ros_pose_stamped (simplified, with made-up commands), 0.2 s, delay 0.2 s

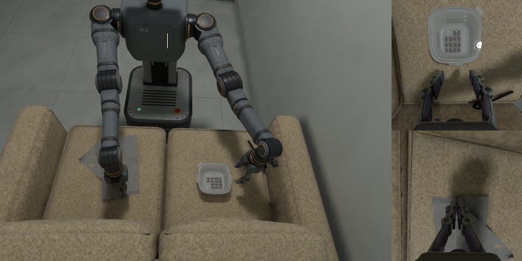R 715 -99 50, 16 4 -99, 15 -99 -1, 2. L 655 373 99, 0 -22 -98, -100 -1 0, 58. Camera 1029 100 1033, -52 9 -85, 2 100 9
right_pose: {position: {x: 0.7146, y: -0.0994, z: 0.0497}, orientation: {x: -0.994, y: -0.076, z: -0.082, w: 0.012}}
right_gripper: {position: 0.0016}
left_pose: {position: {x: 0.6546, y: 0.3734, z: 0.0992}, orientation: {x: 0.705, y: -0.701, z: 0.078, w: 0.078}}
left_gripper: {position: 0.0577}

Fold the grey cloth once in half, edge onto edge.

right_pose: {position: {x: 0.7137, y: -0.0905, z: 0.0385}, orientation: {x: -0.993, y: -0.076, z: -0.086, w: 0.010}}
right_gripper: {position: 0.0000}
left_pose: {position: {x: 0.6545, y: 0.3733, z: 0.0992}, orientation: {x: 0.705, y: -0.701, z: 0.078, w: 0.078}}
left_gripper: {position: 0.0583}
